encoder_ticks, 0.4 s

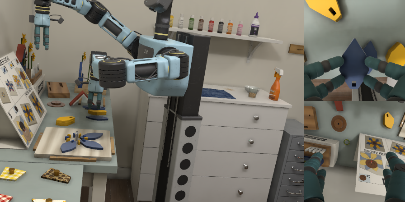R joints 127 23 -115 63 -56 98 126, 545 -164 1152, 0 0 -100, 0 100 0, 112, tips 19 -66 131, 19 66 131, -19 66 131, -19 -66 131. L joints 84 20 -91 118 -97 89 -6, 323 -6 910, 0 -1 -100, -25 -97 1, 30, tips 19 23 109, 19 -24 110, -19 -24 110, -19 23 110. Torso joints 676. Base. Camera 632 1396 1355, -37 -89 -26, -93 35 12
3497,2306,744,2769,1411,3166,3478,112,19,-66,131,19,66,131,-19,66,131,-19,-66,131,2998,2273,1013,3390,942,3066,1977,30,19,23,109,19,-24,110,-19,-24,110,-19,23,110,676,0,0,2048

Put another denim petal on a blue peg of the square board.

3497,2306,744,2769,1411,3166,3478,112,19,-66,131,19,66,131,-19,66,131,-19,-66,131,3020,2471,1042,3376,978,3078,1775,15,19,17,106,19,-15,105,-19,-16,105,-19,16,105,676,0,0,2048
